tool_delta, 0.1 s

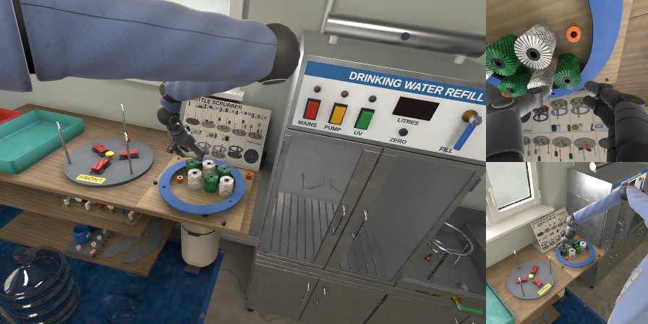R -149 644 949, 24 88 41, -87 0 50, 61, tips 0 -43 177, 15 41 178, -15 42 178. Base. Camera 760, 7 57 82, 99 -11 0

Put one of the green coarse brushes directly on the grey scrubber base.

R510499515500500500501t500500500i500500500m500500500 B500500500
